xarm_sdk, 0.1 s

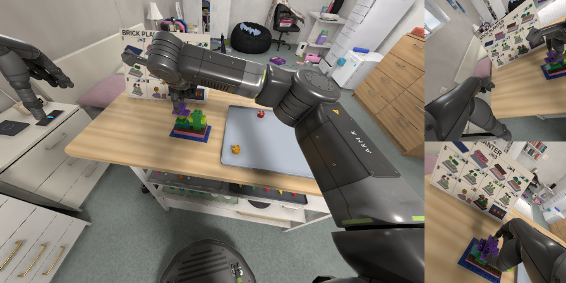R 609 3 135, 4 10 -99, 93 -37 0, 21, tips 15 22 125, 15 71 126, 6 45 63, -10 42 56, -22 42 51. L 497 261 262, 0 -1 -100, -100 0 0, 96, tips 15 12 123, 21 -106 124, 4 -106 125, -13 -107 122, -28 -104 102. Base. Head -11 40. Camera 165 -15 448, 62 -15 -77, -20 -98 4
right.set_servo_cartesian([609.0, 3.2, 135.2, -180.0, -5.9, 68.0])
right.set_gripper_position(187)
right.move_thumb(15.4, 21.8, 124.6)
right.move_index(15.2, 71.2, 125.9)
right.move_middle(6.3, 44.7, 63.1)
right.move_ring(-10.1, 42.4, 55.8)
right.move_little(-22.0, 41.6, 50.9)
left.set_servo_cartesian([496.6, 260.5, 262.0, 179.9, -0.3, -89.9])
left.set_gripper_position(850)
left.move_thumb(15.1, 12.0, 123.1)
left.move_index(21.1, -105.7, 124.2)
left.move_middle(4.0, -106.2, 125.3)
left.move_ring(-12.5, -106.9, 121.5)
left.move_little(-28.1, -104.4, 102.2)
base.move(0.0, 0.0, 0.0)
head.move(-11.5, 40.2)

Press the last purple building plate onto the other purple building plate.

right.set_servo_cartesian([609.7, 2.2, 134.6, -179.9, -5.9, 68.0])
right.set_gripper_position(53)
right.move_thumb(16.2, 35.3, 121.7)
right.move_index(17.0, 56.9, 122.7)
right.move_middle(6.3, 44.2, 63.7)
right.move_ring(-10.6, 41.9, 56.4)
right.move_little(-21.4, 41.2, 51.2)
left.set_servo_cartesian([496.7, 260.3, 262.0, 179.9, -0.3, -89.9])
head.move(-11.3, 40.1)
